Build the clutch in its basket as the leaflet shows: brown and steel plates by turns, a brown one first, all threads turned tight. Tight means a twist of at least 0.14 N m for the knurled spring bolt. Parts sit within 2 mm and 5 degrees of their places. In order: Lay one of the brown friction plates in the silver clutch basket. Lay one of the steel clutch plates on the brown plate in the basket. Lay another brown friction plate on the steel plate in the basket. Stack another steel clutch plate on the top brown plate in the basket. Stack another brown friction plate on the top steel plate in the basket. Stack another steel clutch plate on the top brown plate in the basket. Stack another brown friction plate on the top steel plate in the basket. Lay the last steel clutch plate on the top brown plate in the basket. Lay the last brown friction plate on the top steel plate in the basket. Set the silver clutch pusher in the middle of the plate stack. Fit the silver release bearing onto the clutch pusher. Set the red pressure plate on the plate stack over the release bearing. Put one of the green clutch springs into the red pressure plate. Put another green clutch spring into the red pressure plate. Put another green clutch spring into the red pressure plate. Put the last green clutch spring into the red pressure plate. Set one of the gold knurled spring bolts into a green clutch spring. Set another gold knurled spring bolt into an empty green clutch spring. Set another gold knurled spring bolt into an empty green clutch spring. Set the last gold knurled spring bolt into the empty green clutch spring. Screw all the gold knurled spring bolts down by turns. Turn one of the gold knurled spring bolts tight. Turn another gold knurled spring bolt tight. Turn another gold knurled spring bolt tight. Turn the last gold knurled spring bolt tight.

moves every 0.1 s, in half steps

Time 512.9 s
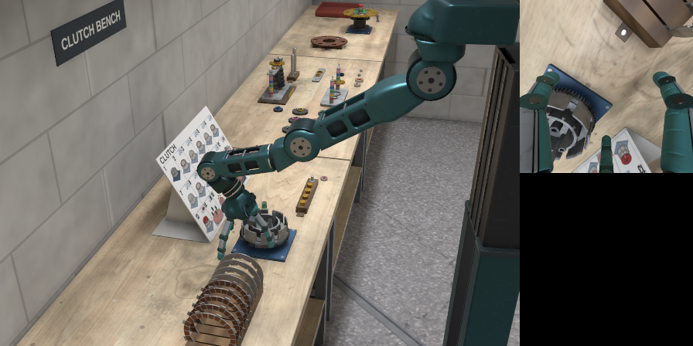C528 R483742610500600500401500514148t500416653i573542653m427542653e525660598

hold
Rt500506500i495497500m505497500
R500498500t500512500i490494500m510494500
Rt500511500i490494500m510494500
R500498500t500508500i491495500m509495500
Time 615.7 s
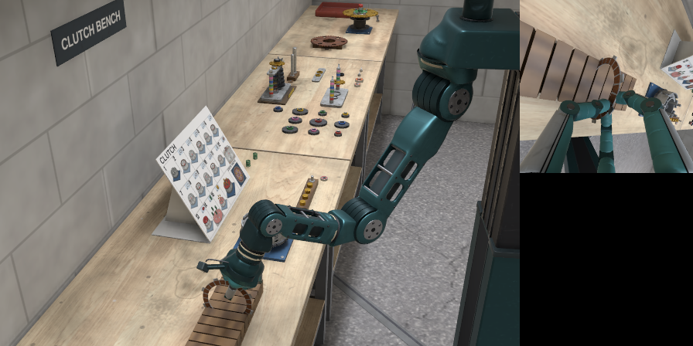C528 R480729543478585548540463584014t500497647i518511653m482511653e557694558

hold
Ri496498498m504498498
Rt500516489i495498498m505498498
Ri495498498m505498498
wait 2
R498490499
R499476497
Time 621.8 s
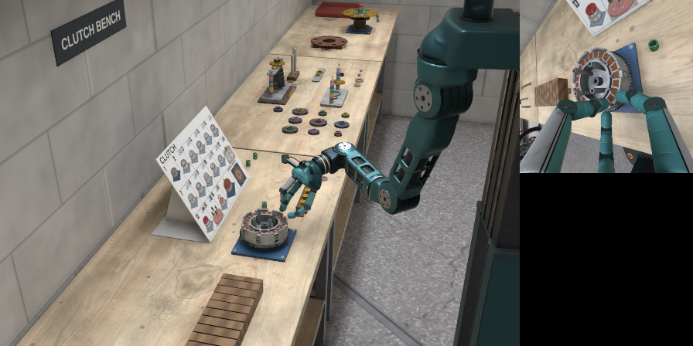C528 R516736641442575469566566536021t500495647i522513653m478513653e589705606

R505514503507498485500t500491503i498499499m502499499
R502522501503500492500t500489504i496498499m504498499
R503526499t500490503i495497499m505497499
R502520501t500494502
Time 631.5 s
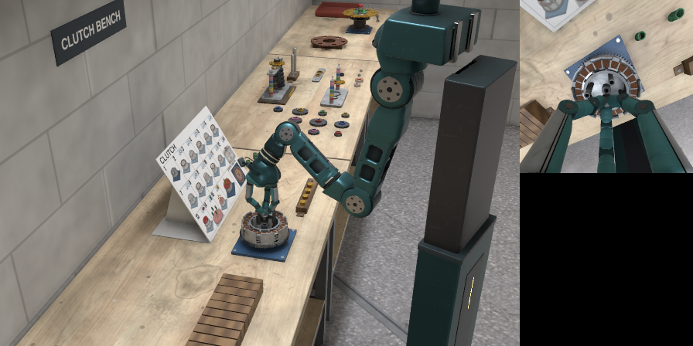C528 R500730633500600500597500524005t500491652i510506652m490506652e565708609

R500500500
hold
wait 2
R500502500
R500506500
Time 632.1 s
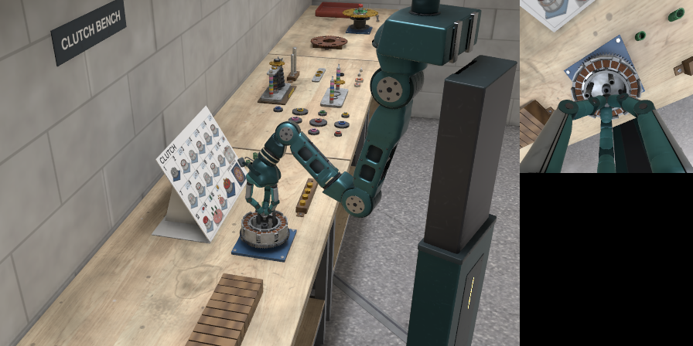C528 R500730633500600500597500524005t500491652i510506652m490506652e565708609

R498508499
R498510499
R499510497
R501510498
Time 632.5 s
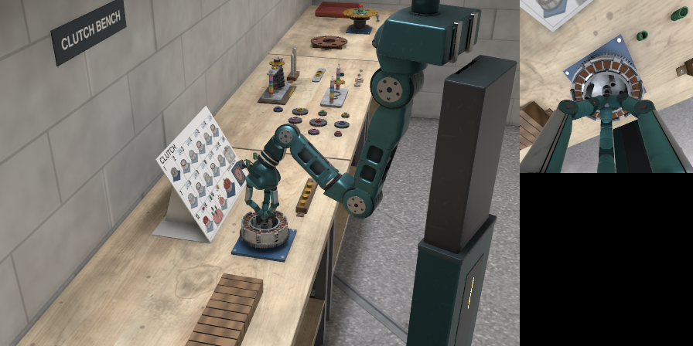C528 R500732632500600500597500524005t500491652i510506652m490506652e566708608

R500510500
R500510500
R498508499
R498508499
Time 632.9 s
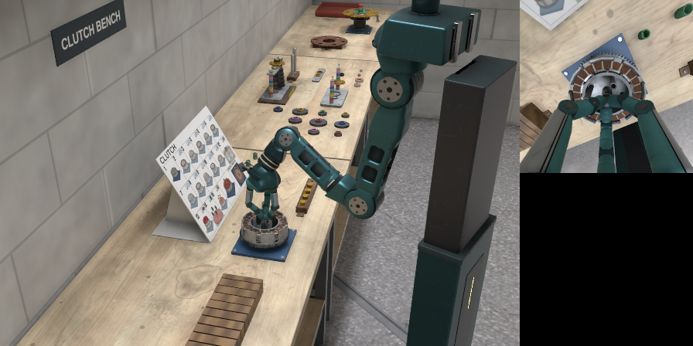C528 R500734632500600500597500524005t500491652i510506652m490506652e567709608

R500508500
hold
R500502500
hold
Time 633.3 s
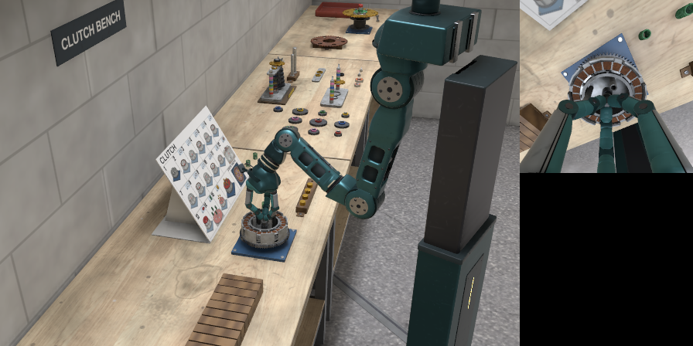C528 R500735632500600500597500524005t500490652i510506652m491505652e567709608

hold
Rt500505498i493496497m506496497
R500500500t500501500i499500500m501500500
R500498500t500499500i501500500m499500500
R500494500t500499499i501501499m499501499
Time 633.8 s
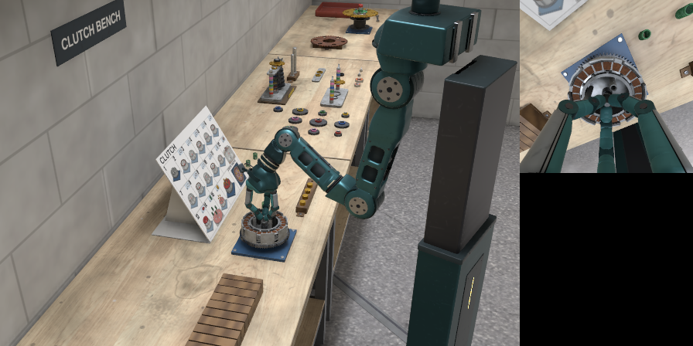C528 R500735633500600500597500524007t500489653i511506653m490506652e567709608

R501486498t500498499i501501499m498501499
R500478500t500497500i502501500m498501500
R500474500t500494500i504502500m495503500
R500474500m496502500
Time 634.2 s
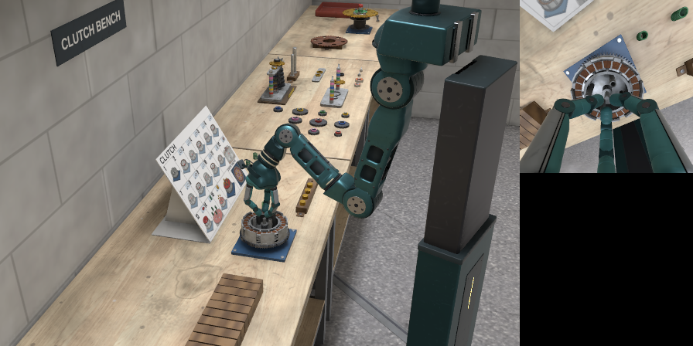C528 R500731632500600500597500524014t500485652i513508652m487508652e566708609

R500484500t500497500m497501500
Rm499501501
hold
hold
Rt500496502i503502502m497502502
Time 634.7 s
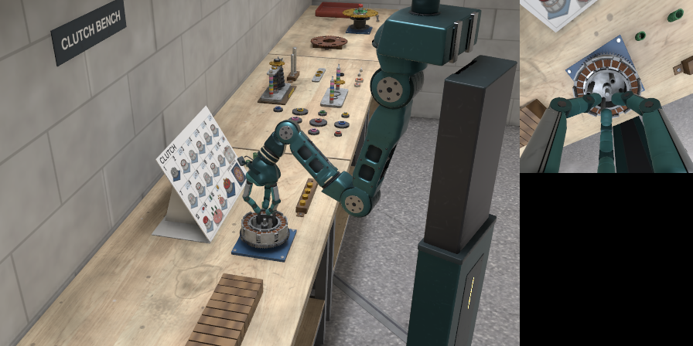C528 R500729632500600500597500524020t500482652i516509652m484509653e565708609

Rt500480506i517510505m484509505
Rt500461506i537521505m464521505
Rt500447500i548528500m452528499
Rt500456495i540523495m459523495
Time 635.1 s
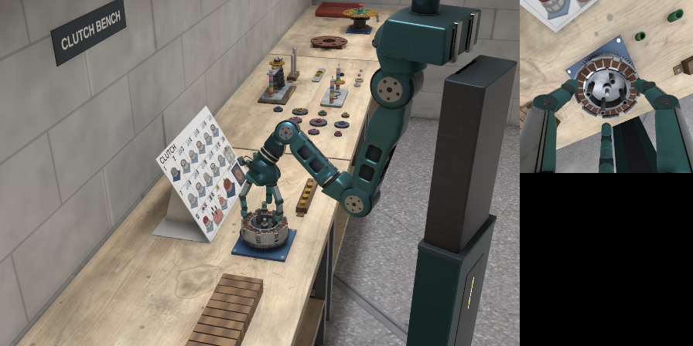C528 R500729632500600500597500524098t500442659i550529658m451528659e565708609

Rt500474494
Rt500489496
hold
hold
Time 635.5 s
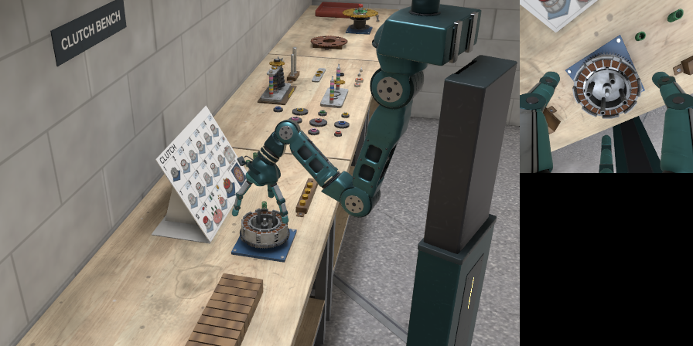C528 R500729632500600500597500524148t500416652i572542653m427542653e565708609

hold
hold
R500498500t500508501i496498500m504498500
R500496500t500513501i492495500m509495500
Rt500512500i490494500m509495499
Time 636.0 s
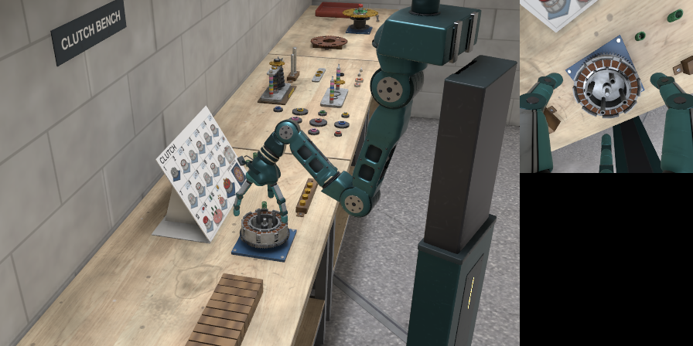C528 R500729632500600500597500524139t500423653i568539653m432539653e564708609

Rt500508499i491495499m508495499
Rt500505499i491495499m509495499
Rt500504500i490494500m510494500
Rt500505500i489494500m510494500
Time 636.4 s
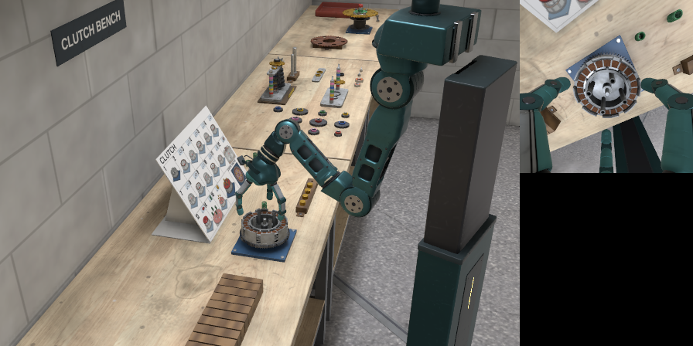C528 R500729632500600500597500524114t500433652i555532652m444532652e564708609

Rt500507500i489494500m511494500 B500500498
Rt500508500i489494500m510494500 B500500492
Rt500508500i489494499m510494500 B500500484
Rt500508500i490494495m510494497 B500500477
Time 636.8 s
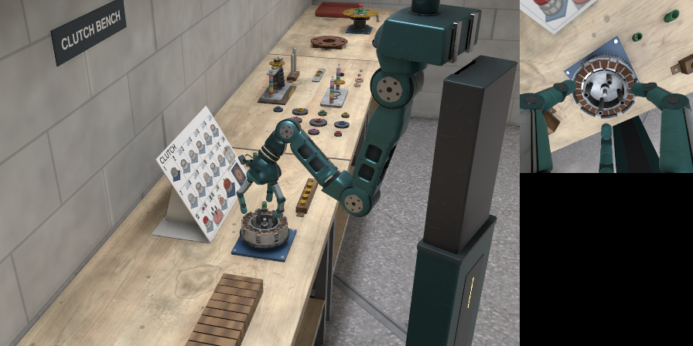C528 R500729634500600500597500523092t500440652i544525652m455526652e565708610

R502500501t500509500i490494490m510494492 B500500470
Rt500509500i489494486m510494488 B500500463
R502500501t500511497i496498494m509495488 B500500456
Rt500512491i497498494m504498493 B500500451
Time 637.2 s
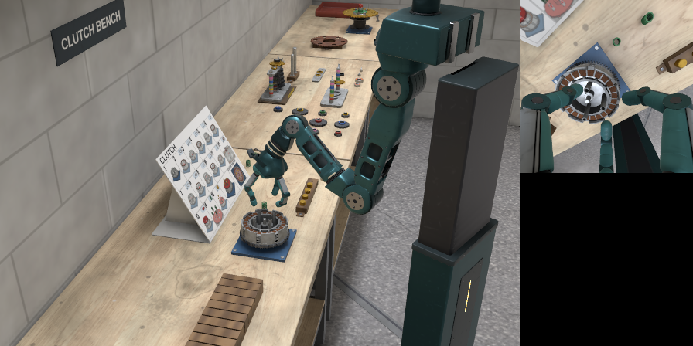C528 R506729644500600500599500512060t500454652i529517639m470517640e567708613

Rt500511489i498499497m503499496 B500500445
Rt500510490i500500499m500500499 B500500440
R501500503t500506499i497498498m504498497 B500500434
Rt500499500i499500499m501500499 B500500429
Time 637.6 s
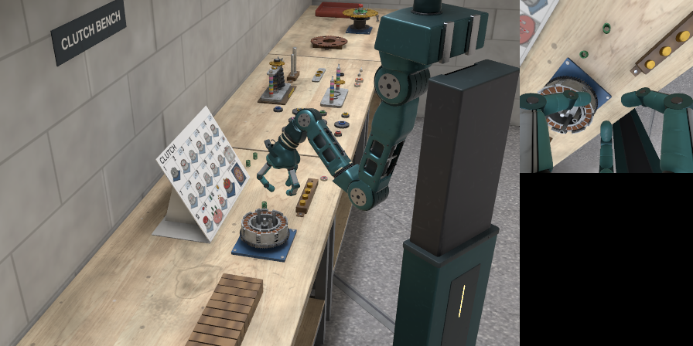C528 R516729658500600500600500496047t500467640i528516637m473516636e572708617

Rt500501496 B500500425
Rt500501498i498499499m502499500 B500500421
Rt500499500i501500501m499500501 B500500418
Rt500501499 B500500415
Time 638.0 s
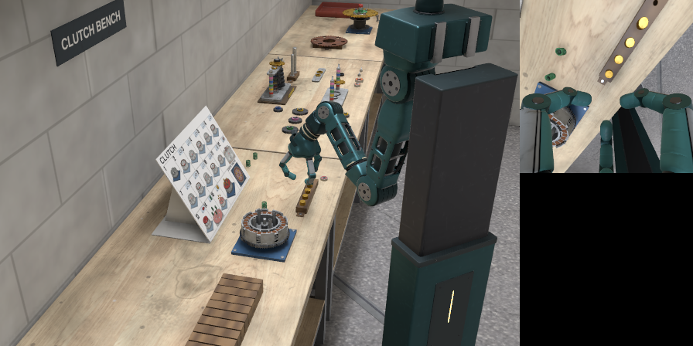C528 R534729674500600500596500474045t500467639i526515636m474515636e579708622

Rt500502497i501501501 B500500414
B500500411
B500500410
B500500409
